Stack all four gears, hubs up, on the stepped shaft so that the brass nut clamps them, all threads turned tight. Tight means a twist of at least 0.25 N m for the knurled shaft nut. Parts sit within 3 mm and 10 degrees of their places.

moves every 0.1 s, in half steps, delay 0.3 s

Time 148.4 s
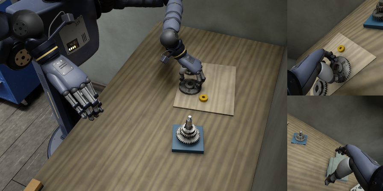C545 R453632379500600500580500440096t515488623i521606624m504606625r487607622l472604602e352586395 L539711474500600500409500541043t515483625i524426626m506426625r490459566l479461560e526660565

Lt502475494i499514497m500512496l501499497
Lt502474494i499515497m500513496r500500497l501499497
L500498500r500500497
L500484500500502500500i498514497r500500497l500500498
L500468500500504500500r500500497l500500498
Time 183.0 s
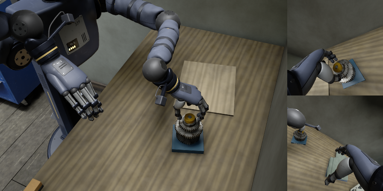C545 R452632379500600500580500440096t515488623i521606624m504606625r487607622l472604602e352585395 L529684406505600500400505507049t515485625i524421625m506422625r490460566l479460559e515646488

Lt500492498i499504499m500503499
L500502500t502476492i498511496m499511495r500500498l500500498
Lt503462483i497518493m499518491r500500497
Lt504459481i497520492m499520490r500500497l500500497
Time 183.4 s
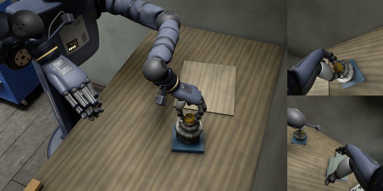C545 R453632379500600500580500440096t515488623i521606624m504606625r487607622l472604602e352585395 L529684406505600500400505507030t515477625i524432626m506432626r490460566l479460559e515645488

Lt504458481i497522493m499521491r500500497
Lr500500497l501499498
Lm500521491r500500497l501499498
Li497522492r500500497l500499498
hold
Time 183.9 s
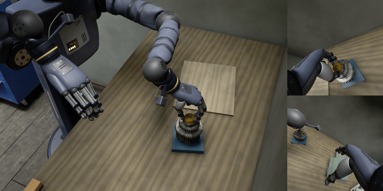C545 R453632379500600500580500440096t515488623i521606624m504606625r487607622l472604602e352585395 L529684406504600500400504507026t516475624i524433625m506433625r490460563l479460556e515646487

Li496521492r500499497l500500498
hold
Ll500499498
hold
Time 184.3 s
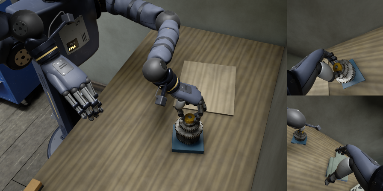C545 R453632379500600500580500440096t515488623i521606624m504606625r487607622l472604602e352585395 L529684406505600500400505507026t516475625i525434626m506433625r490460559l478459553e515646487

L500500502500506500500r500499499
L500500502500516500500
L500500502500524500500
L500500500500526500500i497522492r499498499
L500500500500524500500
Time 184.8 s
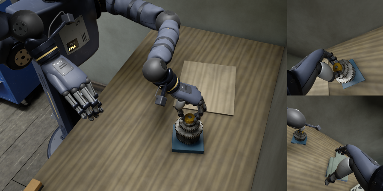C545 R453632379500600500580500440096t515488623i521606624m504606625r487607622l472604602e352585395 L529684406505600500400505507026t516475625i524434626m506433625r490459557l478458551e516646488

L500500500500516500500
L500500500500498500500t498459481m500519492
hold
hold
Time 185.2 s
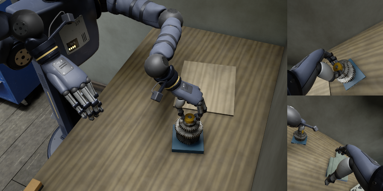C545 R453632379500600500580500440096t515488623i521606624m504606625r487607622l472604602e352585395 L529684406504600499403505523026t519475625i523433626m505434625r490457556l478458551e519646492

hold
Lt497459481m500519491
L500500500500502500500
L500500500500510500500
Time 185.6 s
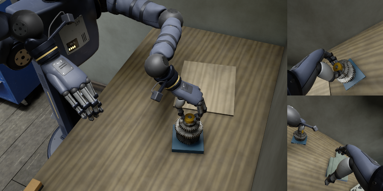C545 R453632379500600500580500440096t515488623i521606624m504606625r487607622l472604602e352585395 L529684406504600499403504524026t519475625i523433626m505434625r490457555l478458551e518646492

L500500500500522500500
L500500500500528500500
L500500500500530500500t496459481
L500500500500520500500
L500500500500510500500
